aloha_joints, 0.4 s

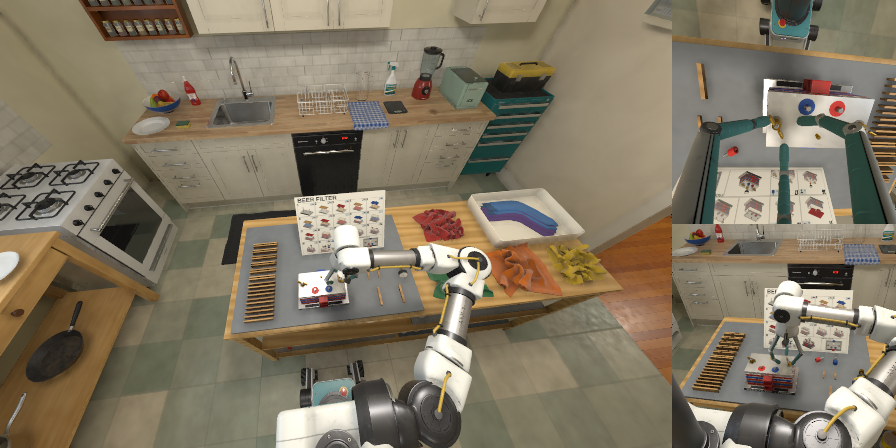R joints 95 42 -82 130 95 -91 24, 462 -63 150, 4 9 -100, 43 90 10, 46, tips 0 -30 200, 25 15 199, -25 15 199. Torso joints 350. Base. Camera 85 -16 1008, 60 -7 -80, -11 -99 0
[1.660, 0.728, -1.439, 2.268, 1.662, -1.589, 0.419, 0.27, 0.000, -0.030, 0.200, 0.025, 0.015, 0.199, -0.025, 0.015, 0.199, 0.350, 0.000, 0.000, 0.000]

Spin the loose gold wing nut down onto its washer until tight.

[1.653, 0.626, -1.433, 2.217, 1.675, -1.596, 0.271, 0.27, 0.000, -0.030, 0.200, 0.025, 0.015, 0.199, -0.025, 0.015, 0.199, 0.350, 0.000, 0.000, 0.000]
